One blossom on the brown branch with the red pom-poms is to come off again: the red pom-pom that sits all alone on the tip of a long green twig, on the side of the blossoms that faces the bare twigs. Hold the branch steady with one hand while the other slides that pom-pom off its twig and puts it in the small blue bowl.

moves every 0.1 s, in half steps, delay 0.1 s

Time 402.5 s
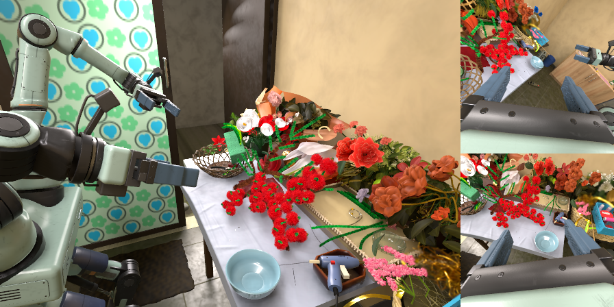C525 R479556351575544549563477426094e372493341 L448556456566525429442458431094e358499464

hold
R500496500e497496493 L500496500
R500484500e494488485 L502482500e500484500
R502466500e492474478 L502466500e500468500
R504450501e489464480 L502450500e498454500
R504436501e487458484 L502438500e496448497
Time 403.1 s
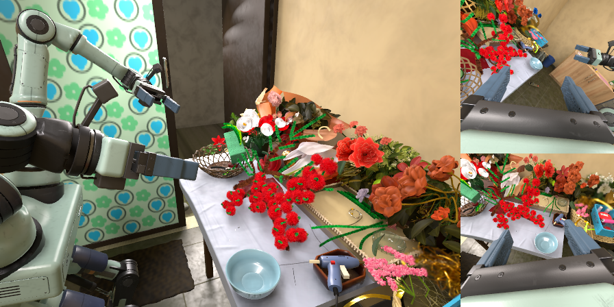C525 R479551350575544550563476426094e371491339 L449552456566525429442458431094e358496464

R502440500e490456488 L504442503e498446500
R502444502500500498500e493456491 L502446500e502446500
R502454502e499454494 L502452500500500498500e506446503
R502452500e499454494 L502450500e504444503
R502452500e499454496 L502452502e506444503
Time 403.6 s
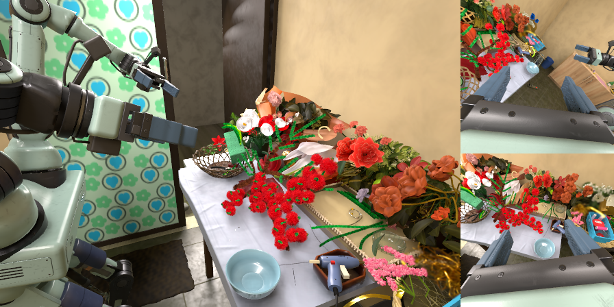C525 R479538351575543550562476426094e369481336 L449538457566525429442458431094e357484464

R500454500e498456498 L500454500e506444503
R498466500e500460498 L498466500500500502500e509446506
R494482497500500502500e500470498 L496480497e509456506
Re499486496 L496496499
hold
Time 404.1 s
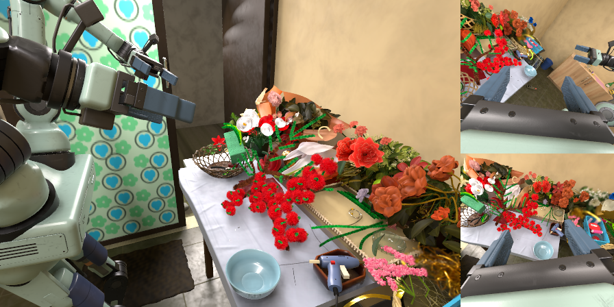C525 R479530351575543550563476426094e369471335 L449530457566525429442458430094e359471465

L494502497
hold
hold
hold
R519510519497496504460 L523510496498502502460
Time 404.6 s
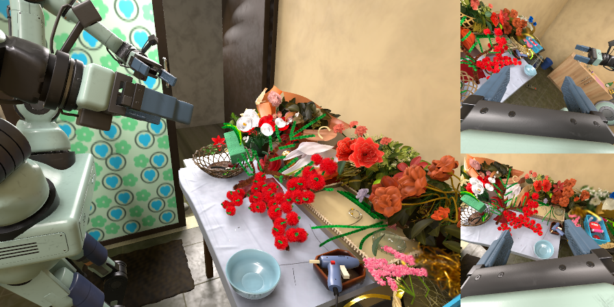C525 R479530350575544550563476426094e369471335 L448530456566525429442458430094e359471465

R534520538495490507460 L541524487496502499460
R557532560490486510460 L571538478494502499460
R573538573490484510479 L590548475494500499468
R577544582488486510500 L598556474494500499500
R575544582488488510500 L596558474494498499500
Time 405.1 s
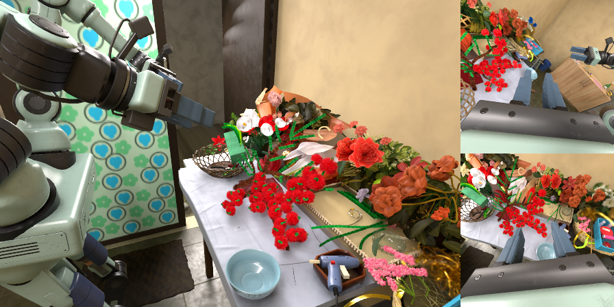C525 R490536362567551553571477433043e382469332 L462538452565522428441455433024e371474471

R575544582488490508500 L593560475496494499500
R577542582491492507500 L593560475498492500500
R578544580493496505500 L595560476498492498500
R578544580493500503500 L595562476498490498500
R578544580493502503500 L595564478498488498500
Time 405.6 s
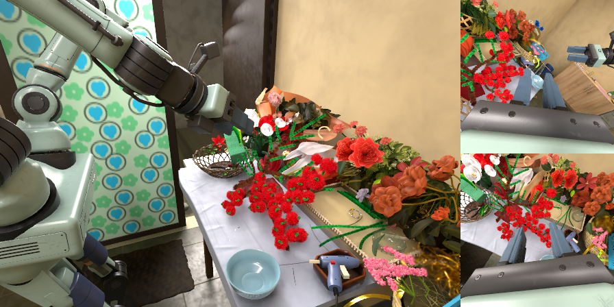C525 R508547381560560553576476440044e410470331 L484552446568519429443454432024e392484478

R578544580495504503500 L593564477500488500500
R580544581498506502500 L593564477500486500500
R580544579500508502500 L595564478500484500500
R580544579502512502500e601558525 L595566480500482500500
R580544577504516503500e600568523 L594566482500480500500
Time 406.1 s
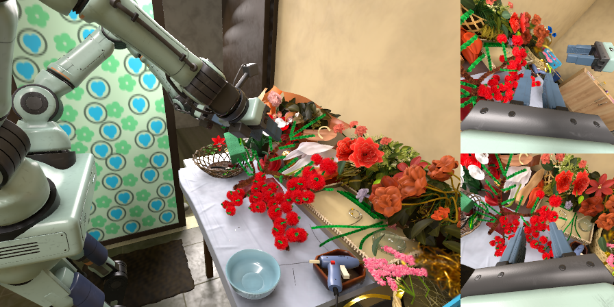C525 R526558400560563549575477438044e435479337 L506567440575518437450453427024e411498479

R583546573507520505500e595576528 L593566479500480500500
R583548573509524506500e586576543 L595566480500478502500
R581550571513528508500 L595566480499476504500
R580550568515532509500 L594562482499474504500
R577550558514534513500 L597564480497472506500
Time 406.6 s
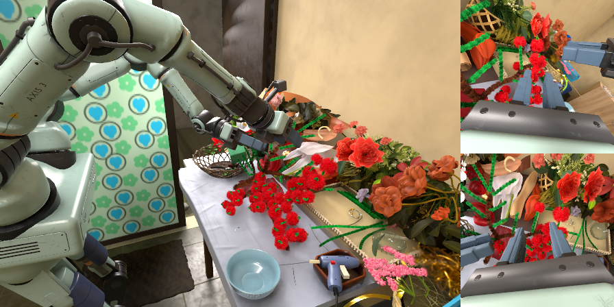C525 R544570418565563542564485424044e456495346 L528583435584519450463452420024e427514474

R569548548514536513500 L594560482496470510500
R559544536516538515500 L582546482494472511500
R548540528516536515500 L563530488494476511500
R537532519514532515500 L538516494495484507500
R527524511510524512500
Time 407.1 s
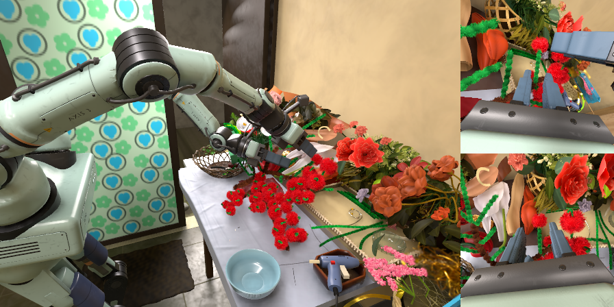C525 R558581428567567531540502409044e467513361 L547594431591524466484447417024e438529463

R515514505505516507500
hold
hold
R500500498
hold
R502502500 L504500499
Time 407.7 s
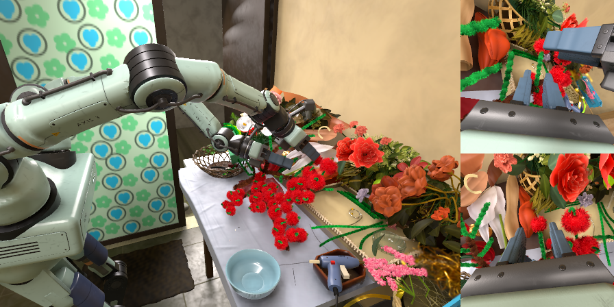C525 R561584429567569527532506405044e469518366 L548594431591525468486446417024e439531461

R510514502 L517502493
R519528505 L533506485
R525536506 L541510483
R525536508 L541510485
R521530508 L535508488500500498500
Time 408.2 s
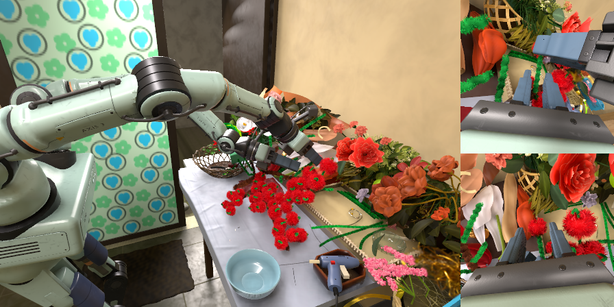C525 R564589430567569527532506405044e470523367 L554596429591525468486446417024e440535458

R515522507 L526506492
R510512504 L515504494
hold
hold
hold
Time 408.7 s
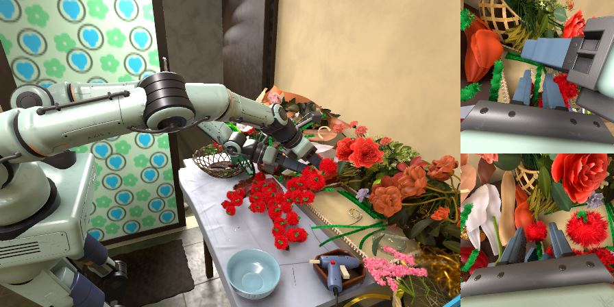C525 R567592431567569527532506405044e471530370 L558597427592524468485447417024e442542455

R500500500500500498472 L500500502500500500476
hold
hold
hold
hold
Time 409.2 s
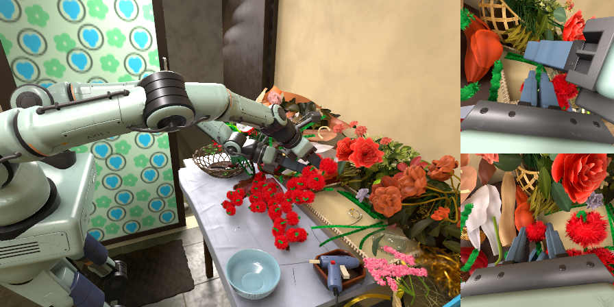C525 R567592431568568527532506405032e471530370 L558597427592524468485446417009e442542455

hold
hold
R502498500 L498502500
R504498501 L496504499
R506496501 L494506499
R508494501 L490508498
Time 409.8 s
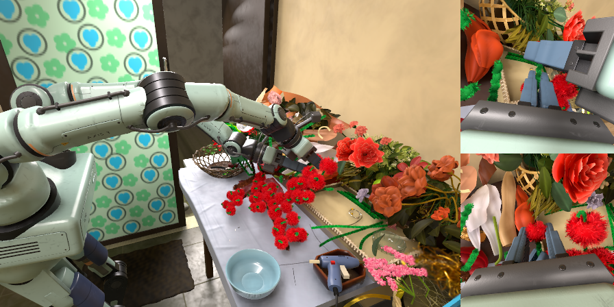C525 R567592431568568527532506405032e471530370 L558597427592524468485446417009e442542455

R510492502 L489510496
R512490500 L487512494
R516490501 L485514493
R518488499 L481514491
L481516491
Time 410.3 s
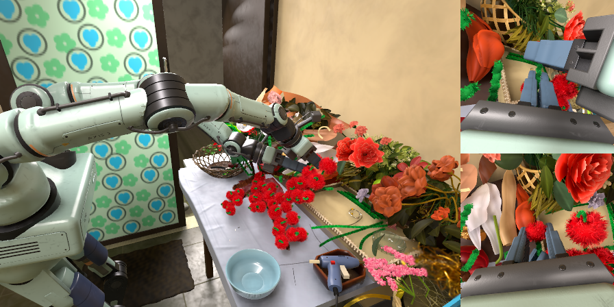C525 R566592432567569527532506406032e471530371 L558597428592524469486446417009e442542455

hold
hold
R520486499
hold
hold
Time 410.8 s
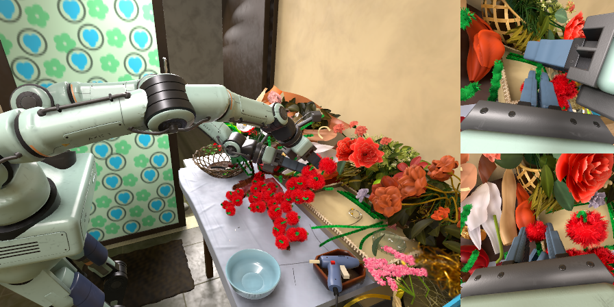C525 R566592432566570527532506406032e471531371 L558597428592524469486446417009e442541455

hold
hold
hold
hold
hold
hold
hold
hold
hold
hold
hold
hold
hold
hold
hold
hold
hold
hold
hold
hold
hold
hold
hold
hold
hold
hold
R521486497
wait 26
R520486499
hold
hold
hold
hold
hold
R521486497
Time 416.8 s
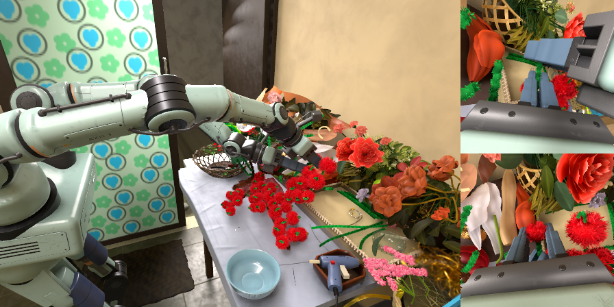C525 R567592432566570527532506405032e471531371 L558597428592524469486446417009e442541455

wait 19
R522486500
hold
hold
hold
R521486497
hold
hold
hold
hold
R521486497
hold
hold
hold
hold
hold
hold
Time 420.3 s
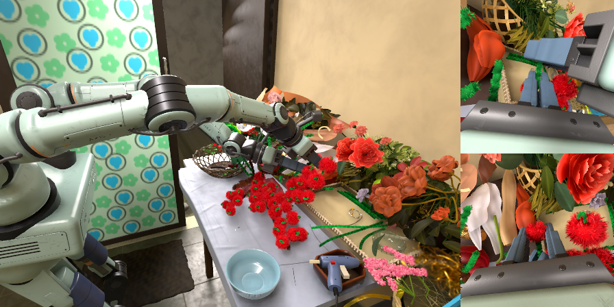C525 R567592432566570527532506405032e471531371 L558597428592524470486446417009e442542455

hold
hold
hold
hold
hold
hold
hold
hold
hold
hold
hold
hold
hold
hold
hold
R521486497
hold
hold
hold
hold
hold
hold
hold
hold
hold
hold
hold
hold
hold
hold
hold
hold
hold
hold
hold
hold
hold
hold
hold
hold
R521486497
hold
hold
hold
hold
hold
hold
hold
hold
hold
hold
hold
hold
hold
hold
hold
hold
hold
hold
hold
hold
hold
hold
hold
hold
R520486499
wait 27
R521486497
hold
hold
hold
hold
hold
hold
hold
hold
hold
hold
hold
hold
hold
hold
hold
hold
hold
hold
hold
hold
hold
hold
hold
hold
hold
hold
R520486499
hold
hold
hold
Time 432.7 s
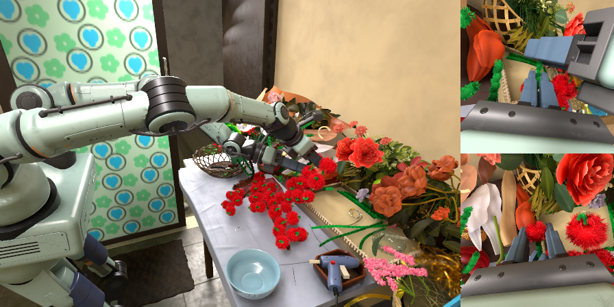C525 R567592432566570527532506405032e471532372 L558597428592523470486446417009e442542455

hold
hold
hold
hold
hold
hold
hold
hold
hold
hold
hold
hold
hold
hold
hold
hold
hold
hold
hold
hold
hold
hold
hold
hold
hold
hold
hold
hold
hold
hold
hold
hold
hold
hold
hold
R521486497
hold
hold
hold
hold
hold
hold
hold
hold
hold
hold
hold
hold
hold
hold
hold
hold
hold
hold
hold
hold
hold
hold
hold
hold
hold
hold
hold
hold
hold
R520486499
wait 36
R521484497
hold
hold
hold
hold
hold
hold
hold
hold
hold
hold
hold
hold
hold
hold
hold
hold
hold
hold
hold
hold
hold
hold
hold
hold
hold
hold
hold
hold
R520484499
hold
hold
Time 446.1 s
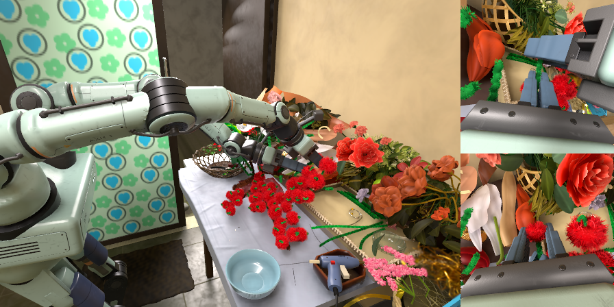C525 R568592432566570527532506405032e471532372 L558597428592523470486446417009e442542455

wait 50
R521484497
hold
hold
hold
hold
hold
hold
hold
hold
hold
hold
hold
hold
hold
hold
hold
hold
hold
hold
hold
hold
hold
hold
hold
hold
hold
hold
hold
R520486499
hold
hold
hold
R521484497
hold
hold
hold
hold
hold
hold
hold
hold
hold
hold
hold
hold
hold
hold
hold
hold
hold
hold
hold
hold
hold
hold
hold
hold
hold
hold
hold
hold
hold
hold
hold
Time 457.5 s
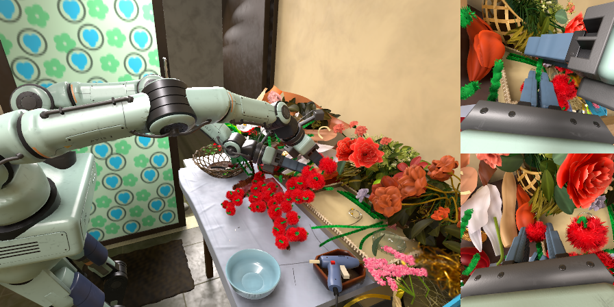C525 R568592432566570527532506405032e471533372 L558597428592523470486446417009e442542455

hold
hold
hold
hold
hold
hold
hold
hold
hold
hold
hold
hold
hold
hold
hold
hold
hold
hold
hold
hold
hold
hold
hold
hold
hold
hold
hold
hold
hold
hold
hold
hold
hold
hold
hold
hold
hold
hold
hold
hold
hold
hold
hold
hold
R520484499
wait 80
R521486497
hold
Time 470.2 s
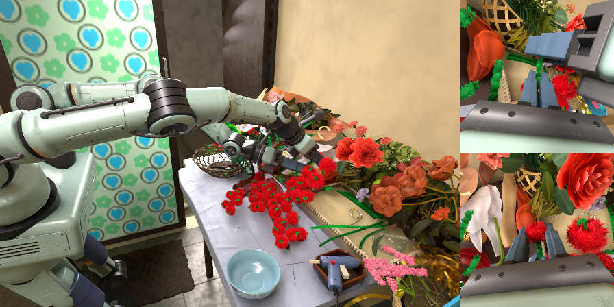C525 R568591432566570527532506405032e471533373 L558597428592523470486446417009e442541455

hold
hold
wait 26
R520484499
hold
hold
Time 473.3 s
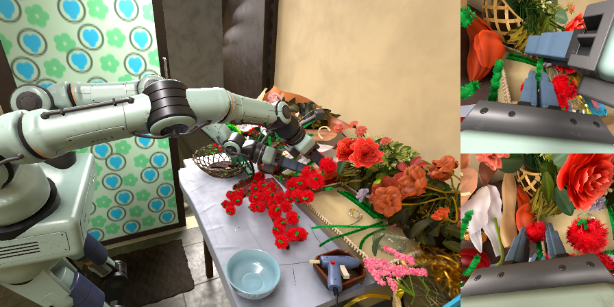C525 R568591432566570527532506405032e471533373 L558597428592523470486446417009e442542455

hold
hold
hold
hold
hold
hold
hold
hold
hold
hold
hold
hold
hold
hold
hold
R519486497
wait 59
R518486499
hold
R520484499
hold
hold
